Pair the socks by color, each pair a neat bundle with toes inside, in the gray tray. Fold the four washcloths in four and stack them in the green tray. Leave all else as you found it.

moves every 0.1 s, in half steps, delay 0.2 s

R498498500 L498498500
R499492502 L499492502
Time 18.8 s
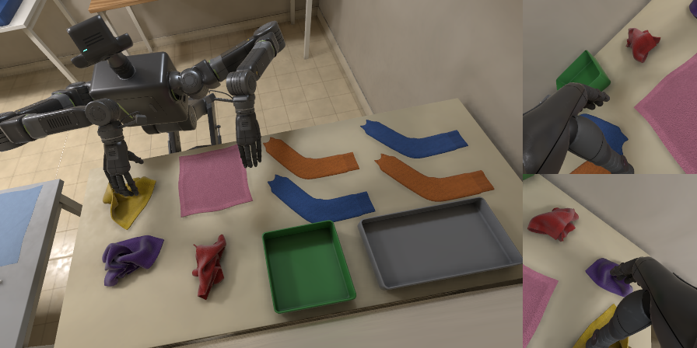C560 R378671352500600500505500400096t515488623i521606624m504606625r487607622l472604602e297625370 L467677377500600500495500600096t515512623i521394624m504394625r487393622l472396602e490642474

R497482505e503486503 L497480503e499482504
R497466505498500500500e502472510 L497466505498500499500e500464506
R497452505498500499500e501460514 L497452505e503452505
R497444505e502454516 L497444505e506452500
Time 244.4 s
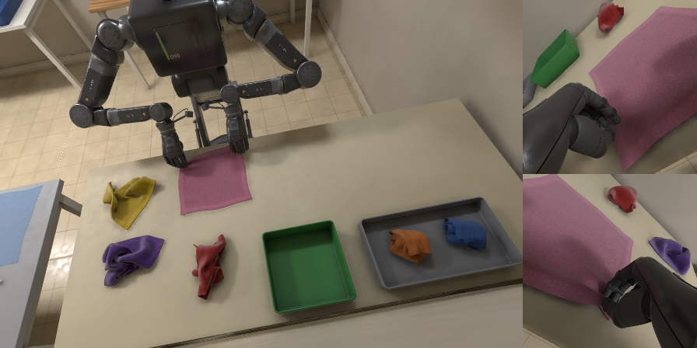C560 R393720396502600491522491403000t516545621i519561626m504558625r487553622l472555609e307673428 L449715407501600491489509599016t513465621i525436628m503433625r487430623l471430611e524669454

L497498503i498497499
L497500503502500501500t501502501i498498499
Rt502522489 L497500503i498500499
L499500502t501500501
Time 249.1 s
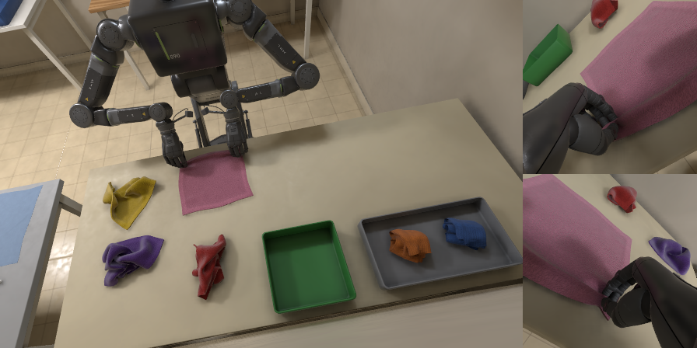C560 R393719396502600491522491403000t516545621i520561626m504558625r487552621l472554609e307673428 L448720406500600495489505599000t517455620i521439625m504440624r488443622l472440610e522671453

hold
Lt502481491m501507498
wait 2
Li500517494r500501500l500501500
Lt502481491
hold
R501494496502500501500 L501496498t502480490m500507497r500501500
R502482491507500502500 L502484493504498499500i499518493
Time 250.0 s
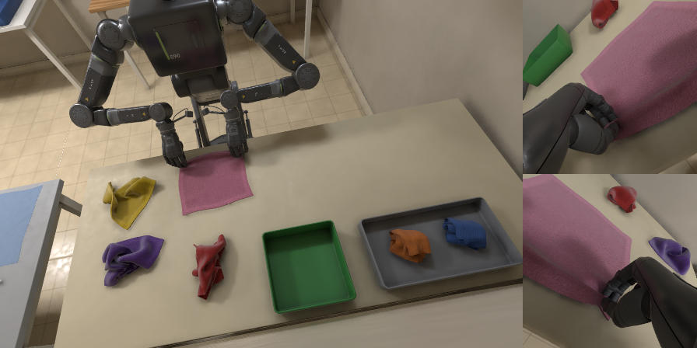C560 R393719396502600491522491403000t516545621i520561626m504558625r487552621l472554609e307673428 L448720405500600495489505599000t517455620i521439625m504441624r488444622l472443609e522671453

R503470487511500501500 L503468487506498499500m500508497
R504460483513498503500m500491496 L502456485508498500500
R505458478513498503500 L504452484509498502500l500501500
R506456476513498503500l500499500 L506454482511498501500
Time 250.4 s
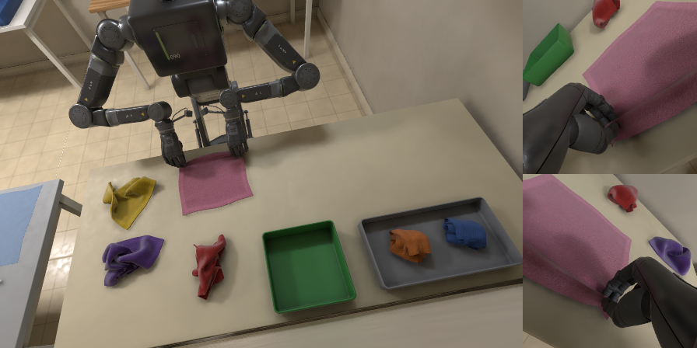C560 R393717395501600495522495402000t516545621i520561626m504558625r487552621l472554609e308672426 L449717404501600497488503599000t517455621i521438625m504442624r488445622l472443609e522670452

R505458472514500505500 L506454476513498501500
R508456467514498505500 L507454469515498501500e498470466
R511456460516498504500 L508456465515496501500e498470466
R509460454515498502500 L509460463515496502500t501479490e497472470
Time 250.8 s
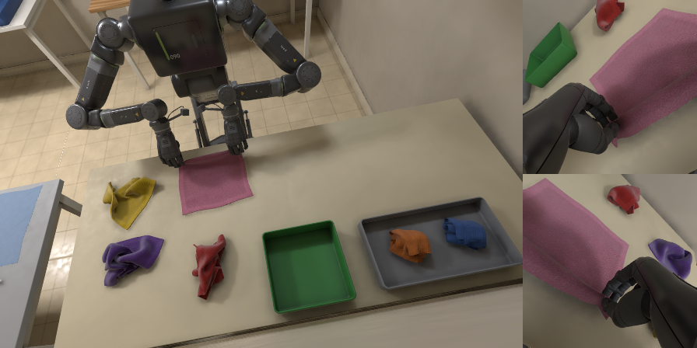C560 R394708391499600504523505403000t516545621i520561626m504557625r487552621l472554609e310668420 L449708401500600504487496599000t517455621i521438625m504442624r488445622l472444609e522666447

R511470452515498502500 L509470463515498502500r500501500
R511480452516498504500 L511480460515498502500i499519493
R510490450517498504500t503523488 L512490458517496504500m500508497l500501500
R512496448518498506500e532482469 L512496456519496503500i498520493
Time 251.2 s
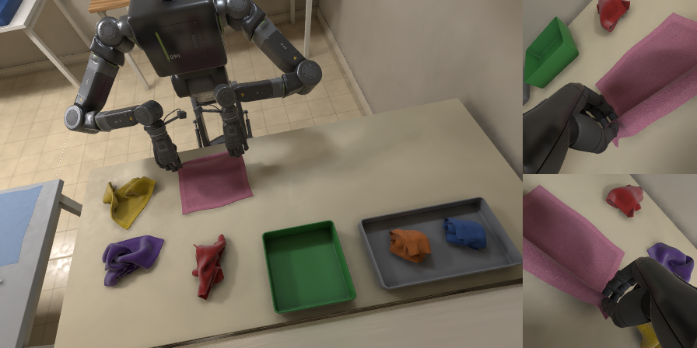C560 R396701382496599515524515404000t516544621i520560626m504557625r487552621l472553609e315664412 L451700394498599515485485598000t517454621i521438625m504442625r488445622l472444609e521660441

R511500446518498506500e535482469 L511500454519496503500t501479489r500501500
R513500445520498505500e542482469 L513502452519496503500t501478488m501508496
R511502446520498505500 L513504453519496503500i499520492l500501500
R512502448517496504500 L512502458519496503500
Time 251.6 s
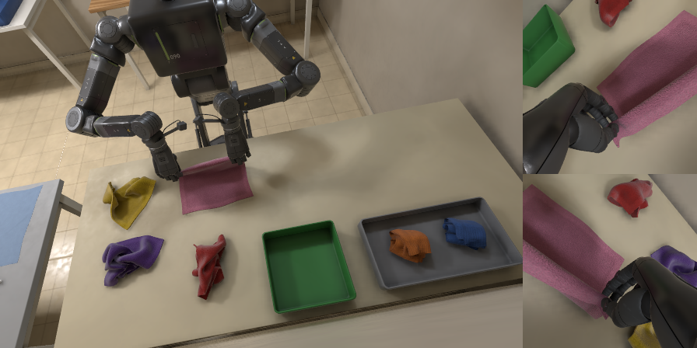C560 R398700372492596527524528407000t516544622i520560626m504557625r487552621l472553609e322660406 L453699385495596528483472595000t517455622i521439626m503443625r488446622l472445609e518658436

R511510452517496504500 L511510460519496503500m501508497
R512518456516498504500 L511518462517498502500t502477488
R510530458514498505500 L512530464515498502500
R508538459514498505500 L510536467513498503500r500501500
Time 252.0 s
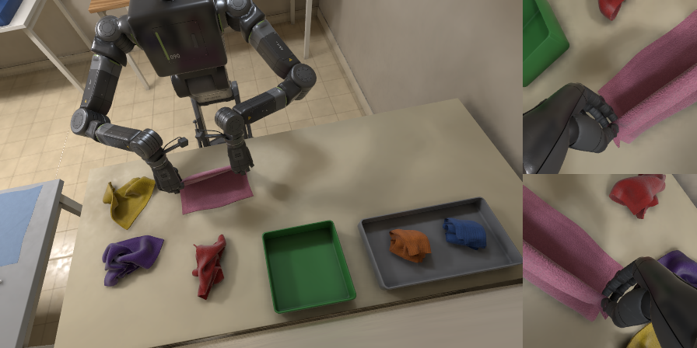C560 R401701362488591540525542413000t516544622i520560626m504557625r487552621l472553609e331658401 L456700376492591541482458589000t517455622i521439626m504443625r488447622l472445609e514656431

R507540461514498505500 L509540469513496503500i499520492
R508536465511498503500 L507536471513496503500
R507534471509500504500 L506534476511498501500
R506532474507500502500 L507532478506498500500
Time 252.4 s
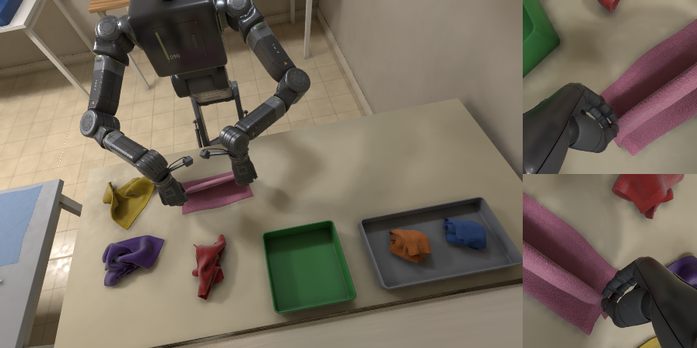C560 R403708353485585550525552418000t516544622i520560626m504557625r487552621l472553609e341657398 L458707369489586550481449584000t517455622i520439626m504444625r488448622l472446609e508657427

R503528479 L506528482
R502522483502500501500 L505524486502500501500
R501514489 L502514493
hold
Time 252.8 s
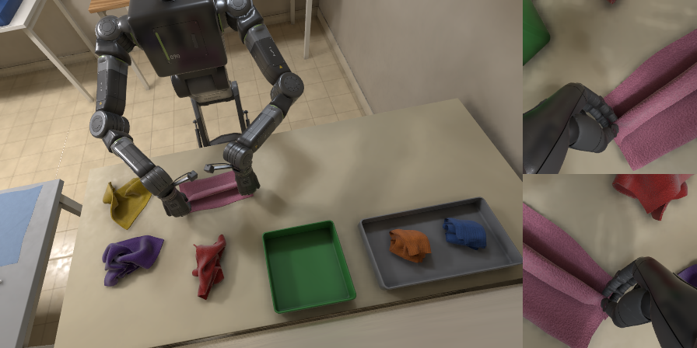C560 R404715348483582555524557422000t516544622i520560626m504557625r487552621l472553609e350657396 L459714364488582555481443580000t516455622i520439626m504444625r488448622l472446609e503658424

hold
hold
hold
hold
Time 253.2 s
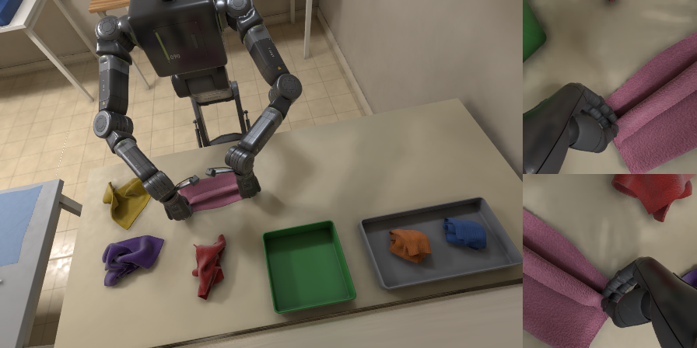C560 R404717346483581555524558422000t516544622i520560626m504557625r487552621l472553609e353657396 L459716363487582556481443580000t516455622i520439626m504444625r488448622l472446609e502659424

hold
R499498502
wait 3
R499496502t502518491i500484494m501495497r500502500l500503500 L500498500t502482491i500516494m500505497r500497500l500498500
R499496502498500499500t500501498i501496497m500503499r500509500l499507501 L500496500t500500499i501505498m500496500r500492500l500491500
Rt499484502i501507499m500511500r500513500l499514500 Lt499517502i501494499m500488500r500487500l500487500
R499496502t498480503i500510500m500512501r500515500l500513500 L498494500498500499500t498521503i500491500m501488501r500485500l500487500
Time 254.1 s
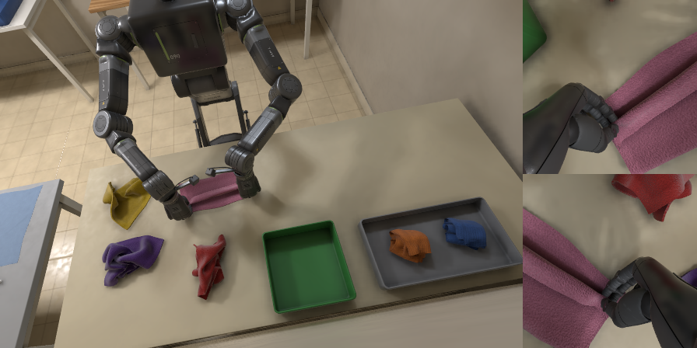C560 R404717346483582555524558422000t517544622i520560626m504557625r487552621l472554609e353657396 L459716363487582556481443580000t517455622i520439626m504444625r488447622l472445609e502659424

Rt498480503i500510501m500510501 Lt498520502i500490500m500490500r500491500l501492500
R500494500498500499500t499491501m500504500r500506500l501506500 Lt499509501i500495500m500496500r500495500l500495500
Rt500498500i500502500m500503500 L500496502498498500500t500502500i500499500m500499500
R500496500498500499500 L500494500
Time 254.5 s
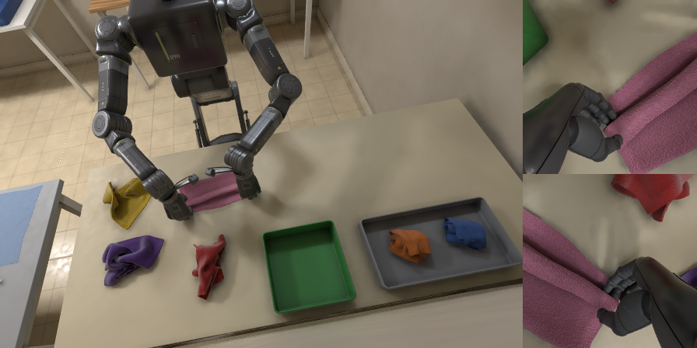C560 R404716346483582554524557421028t515525624i521569625m504568625r487568621l472569609e352657396 L459716363488583555481444580029t515475624i521431625m504431625r488431622l472430610e502658424

R500494500498500499500m500501500 L500494500496500499500
R500492500496500499500 L500494498
R501492498493500498500 L501494498493500498500
R502492493491500498500i500499500m500499500 L502490491491500498500
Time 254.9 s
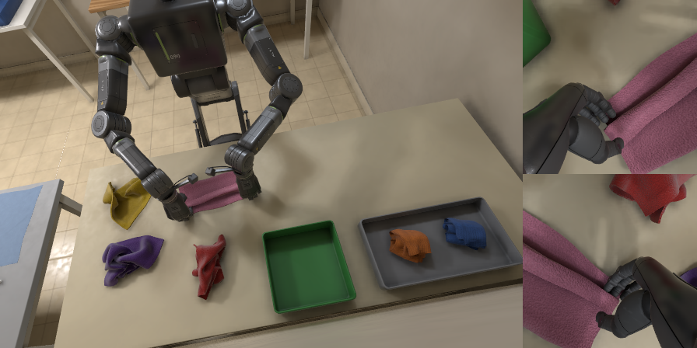C560 R404716346484583553525555420032t515523624i521570625m504571625r487571621l472572610e351657396 L459715363487583554480445581033t515477624i521430625m504430625r488430622l472428610e502658424

R505490486489500497500 L503488487487500497500
R505488480486500495500 L503488481487500497500
R505486480484500496500 L505486480487500497500
R504482483484500496500 L503482481485500498500e510488498
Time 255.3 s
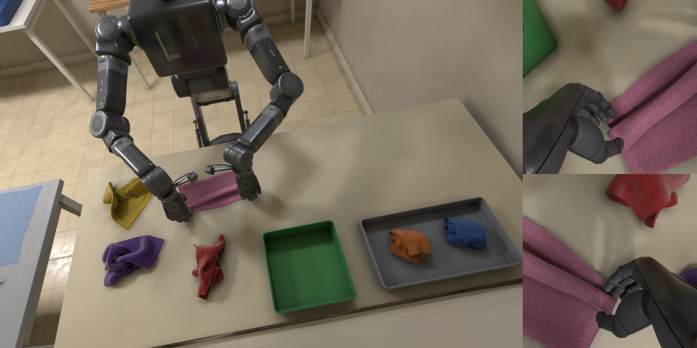C560 R405715344485586548526550418032t515523624i521570625m504570625r487571621l472572610e350657396 L460714360489587549480450584032t515477624i521430625m504430625r488430622l472428610e503658425

R505478486484500496500 L502476485483500496500
R503468489482500494500 L503468489480500495500
R504458491480500493500e471488499 L502460491478500495500
R500452492478500493500 L502452493478500495500
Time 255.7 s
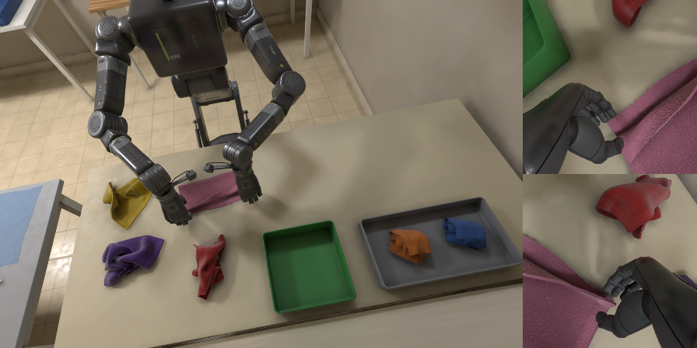C560 R406712340488591539527541413031t515523624i521570625m504570625r487571621l472572610e348657396 L461711356491591540479459589032t515477624i521430625m504430625r488430622l472428610e505656424

R502450493480500495500 L500450494481500497500
R503456495484500496500 L502456493484500496500
R501466496489500497500 L501466496489500497500
R500480498493500498500 L500480498493500498500
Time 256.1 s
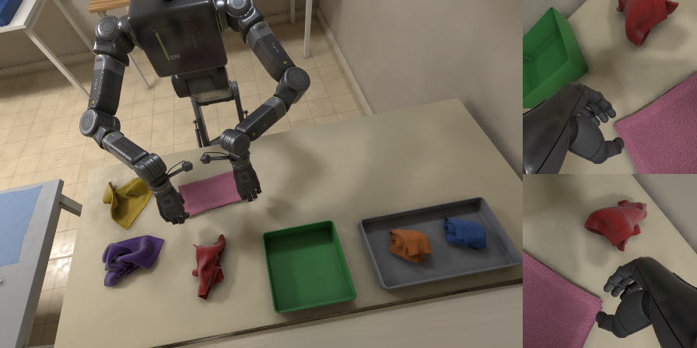C560 R407704337492596525529526408031t515523624i521570625m504570625r487571621l472572610e342655396 L462703354494596526478473594032t515477624i521430625m504430625r488430622l472428610e509654426

hold
hold
hold
hold
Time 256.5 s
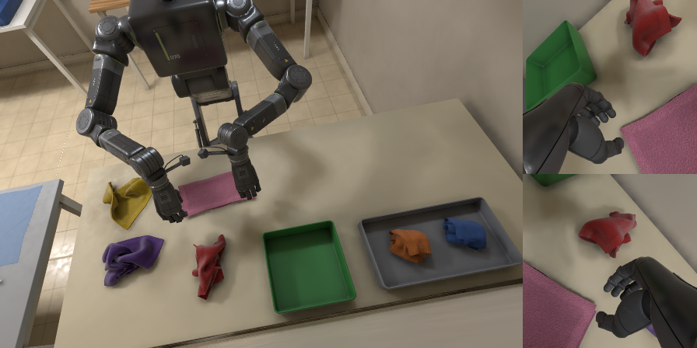C560 R407699336494598520529521407031t515523624i521570625m504570625r487571621l472572610e340654396 L462699352496598520477479595032t515477624i521430625m504430625r488430622l472428610e510653426

hold
L499498504
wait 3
R501498504
R500498506 L500498506 B501500500
R498498509 L498498509 B503500500
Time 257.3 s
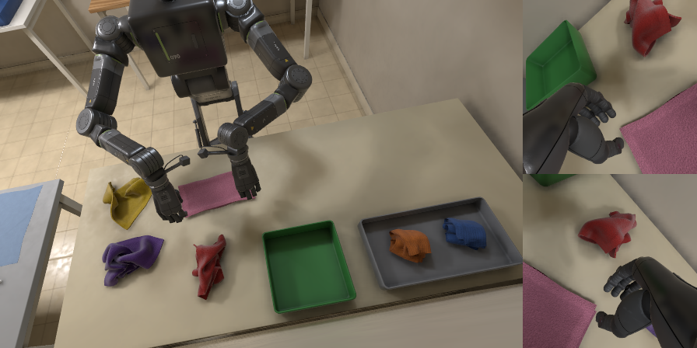C560 R407699336494598520529521407031t515523624i521570625m504570625r487571621l472572610e340654396 L462699353496598520477479595032t515477624i521430625m504430625r488430622l472428610e510653426

R497498511 L499498513 B505500500
R497500513 L497498513 B507500500
R496500517 L498498517 B509500500
R497498521 L495498522 B510500500
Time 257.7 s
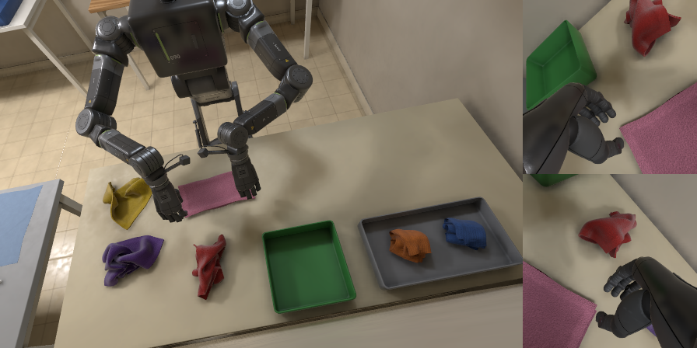C560 R407699336494598520529521407031t515523624i521570625m504570625r487571621l472572610e339654396 L462699353496598520477479595032t515477624i521430625m504430625r488430622l472428610e511653426

R498496525 L496498524 B511500500
R497496528 L495496528 B512500500
R493498531 L495496530 B514500500
R493498531 L495498530 B515500500
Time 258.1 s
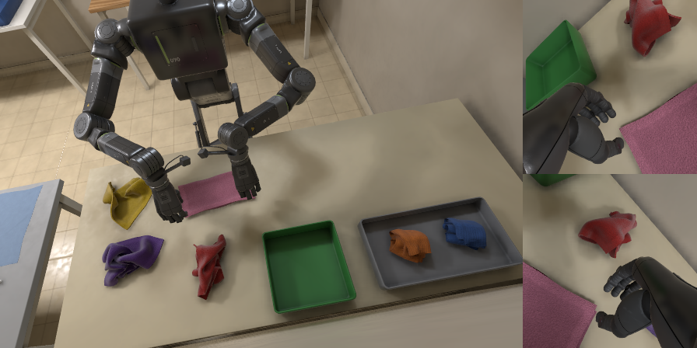C560 R408699336494598520529521407031t515523624i521570625m504570625r487571621l472572610e337655393 L462699353496598520477479595032t515477624i521430625m504430625r488430622l472428610e513654423

R496498532 L496500532 B516500499
R496498532 L496498534 B516500499
R495498536 L495498536 B517500500
R495498538 L493496537 B517500500
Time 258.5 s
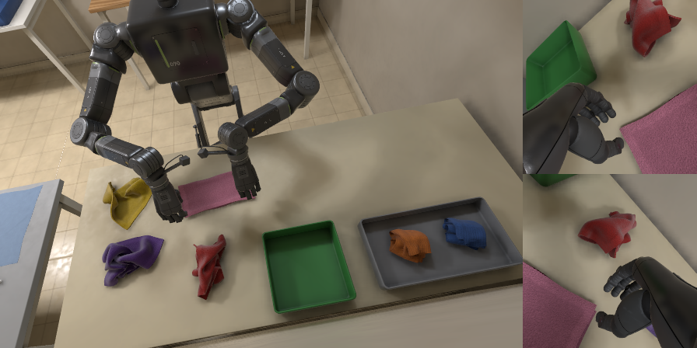C560 R407699336494598520529521407031t515523624i521570625m504570625r487571621l472572610e335657389 L462699353496598520477479595032t515477624i521430625m504430625r488430622l472428610e516655420

R493498539 L495498536e513498511 B517500500
R495498536 L494498534 B517500500
R494498534 L494498534 B517500500
R494498534 L495500536 B517500500
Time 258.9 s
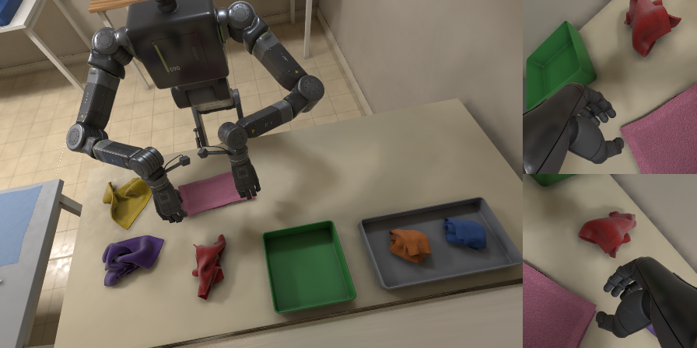C560 R407699336494598520529521406031t515523624i521570625m504570625r487571621l472572610e332658384 L462699353496598520477479595032t515477624i521430625m504430625r488430622l472428610e520656415

R494498534 L494498534 B516500499
R496498532e485498506 L494498534 B515500500
R496498532 L494498532 B514500500
R495498530 L495498530 B514500500
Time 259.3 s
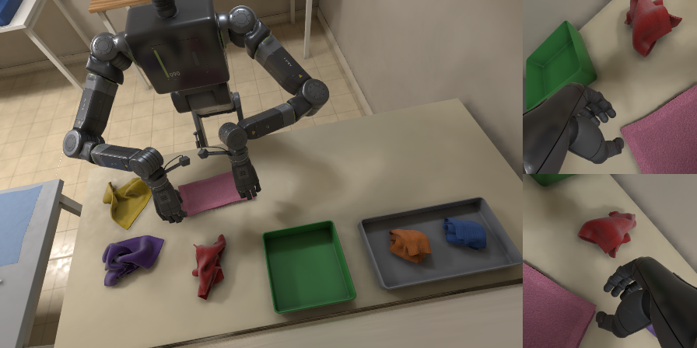C560 R407699336494598520529521407031t515523624i521570625m504570625r487571621l472572610e330659379 L462699352496598520477479595032t515477624i521430625m504430625r488430622l472428610e523656411

R495498528 L496498526 B513500499
R496498524 L498498523 B511500500
R497498519 L497498521 B509500500
R499498519 L497496519 B508500500
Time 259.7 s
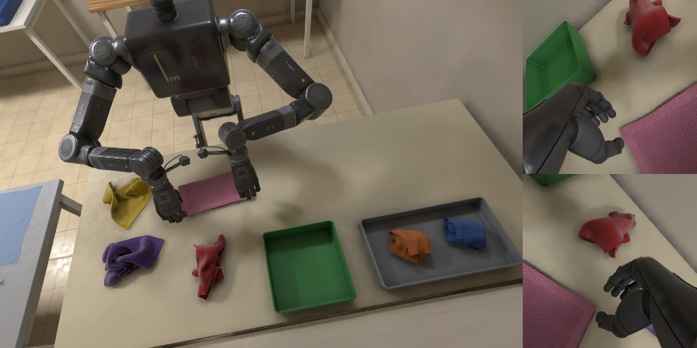C560 R407699336494598520529521406031t515523624i521570625m504570625r487571621l472572610e328659374 L462699352496598520477479595032t515477624i521430625m504430625r488430622l472428610e525657407

R498498517 L496498516 B507500500
R499498513 L499498511 B505500500
R498498507 B503500500
L500498506
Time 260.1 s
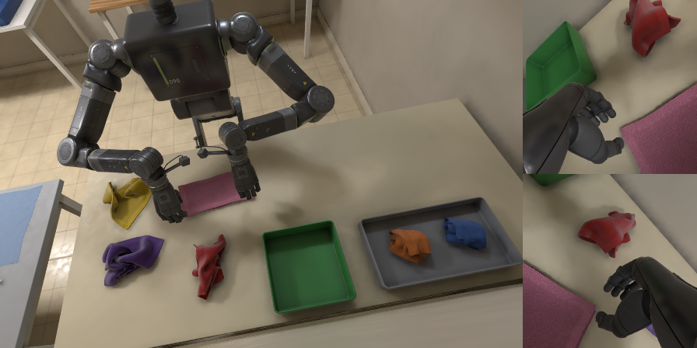C560 R407699336494598520529521406031t515523624i521570625m504570625r487571621l472572610e328660372 L461699352496598520477479595032t515477624i521430625m504430625r488430622l472428610e526657405

L499498504
hold
hold
R500498502
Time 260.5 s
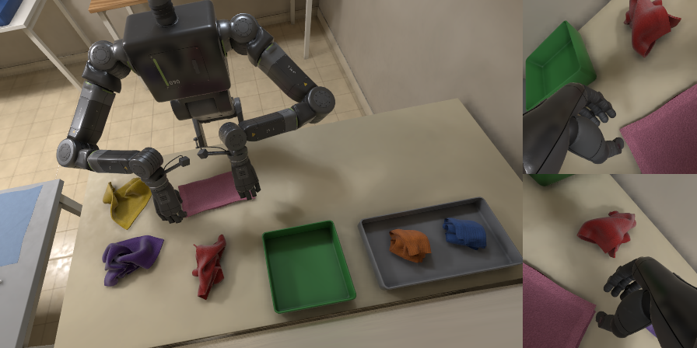C560 R407699336494598520529521406031t515523624i521570625m504570625r487571621l472572610e328660371 L462699352496598521477479595032t515477624i521430625m504430625r488430622l472428610e527658404

hold
hold
R499498504498492499500t500498500i500503500m500502500r500502500l500503500 L506496507498506500500t500502500i500498500m500498500r500498500l500497500
R498498507498486499500t500493500i500508500m500508500r500507500l500508500 L513494511496514501500t500507500i500492500m500493500r500492500l500492500
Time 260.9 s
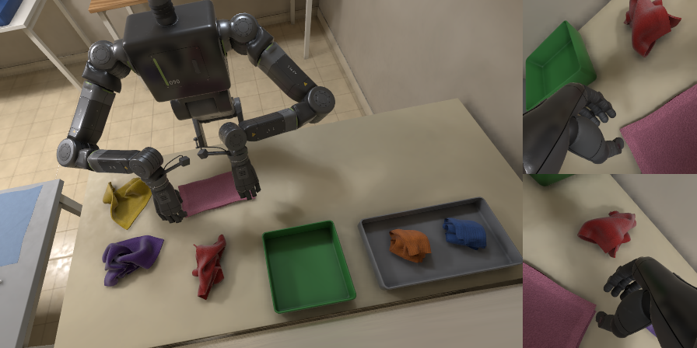C560 R407699336494598520529521407031t515523624i521570625m504570625r487571621l472572610e328660371 L462699352496598521477479595032t515477624i521430625m504430625r488430622l472428610e527658404

R497500511497478497500t500493500r500507500 L522494515496520501500i500493500m500493500
R495500512497474497500 L524494515496524501500
R495500512495470497500 L529494517494528501500
R495498512495468495500 L532492519492530502500
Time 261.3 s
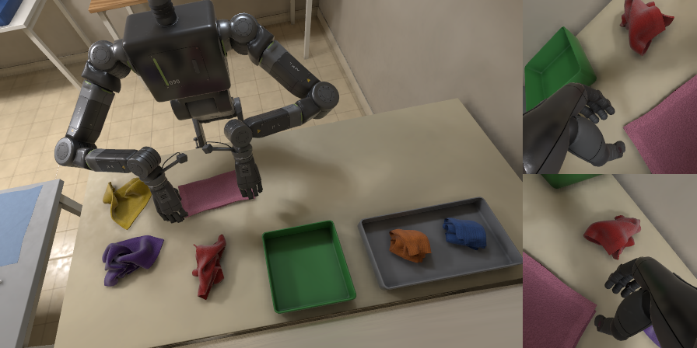C560 R407699337493598518539519410045t515517624i521577625m504577625r487577622l472579610e326660372 L465698354497598519487481597045t515483624i521423625m504423625r488423622l472421610e530656408

R496498516495466495500 L534492520492532500500
R494498516495464495500 L534492522492534500500
R494500516495462495500 L534492522494534501500
R494502516495462495500 L534492522494534501500
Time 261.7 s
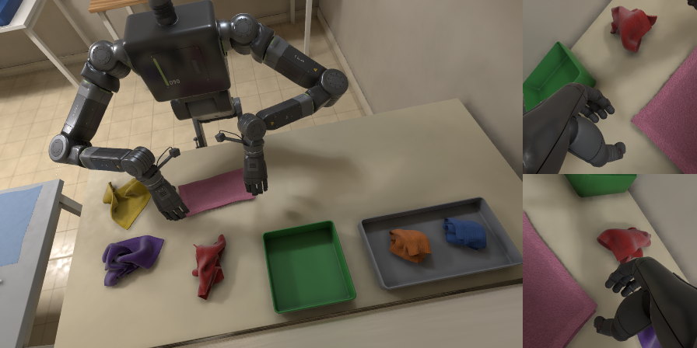C560 R406699339492599512559515421046t515516624i521577625m504578625r487578622l472580610e320659375 L471697357501599514509486599046t515484624i521423625m504422625r488422622l472420610e538652417

R493502514495464495500 L534492520492534502500
R495502514495464495500 L534494522492532502500
R495500514495466495500 L532494521494530501500
R496502516497466495500 L530496519496530501500
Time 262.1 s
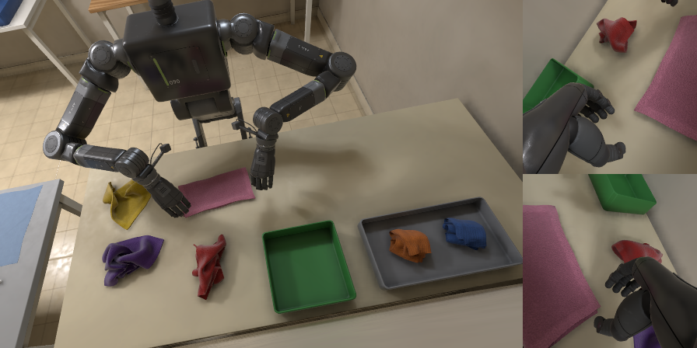C560 R405700341493599507576510436046t515516624i521577625m504578625r487578622l472580610e315658378 L477696361502600510529490595047t515484624i521423625m504422625r488422622l472420610e545646429

R495504514499466494500 L529496517496528501500
R495506514499464494500 L530496519499528502500
R495506514499464494500 L530496519499528502500
R495508514499464494500 L530496519499528502500
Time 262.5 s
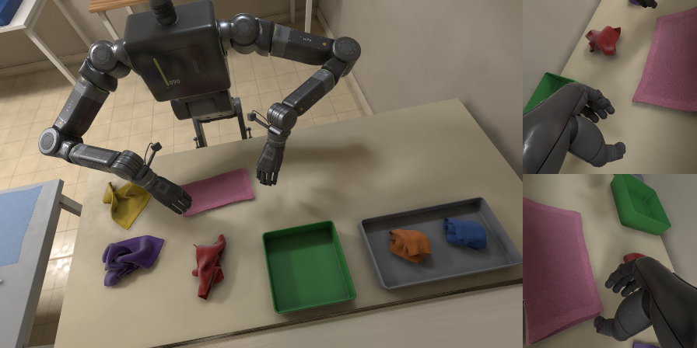C560 R404701344495600503591505459046t515516624i521577625m504578625r487578622l472580610e312656380 L485695365503600505550494586047t515484624i521423625m504422625r488422622l472420610e550640438

R496510516500462494500 L528498522497528503500
R498512515500462494500 L528498522497530503500
R498512515499462494500e500496498 L528496520499528502500
R497512513499464494500 L527496518499528502500
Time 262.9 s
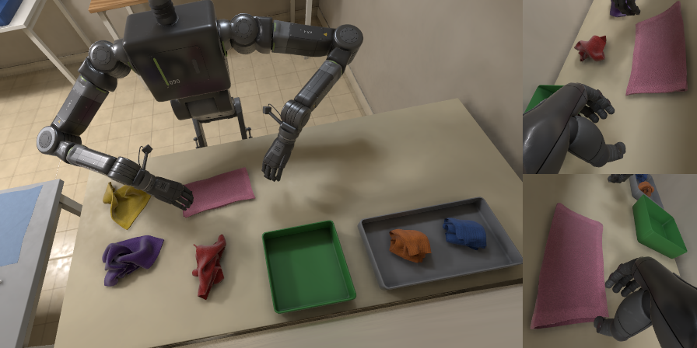C560 R404703347499600502599501484046t515516624i521577625m504578625r487578622l472580610e310656381 L490695369502600503566497575047t515484624i521423625m504422625r488422622l472420610e552635446

R495512512499466494500 L527496516498526500500
R495512514501468496500 L525498517498524500500
R497510511499472496500 L520498516498522500500
R496508509499476496500 L518498514499520502500
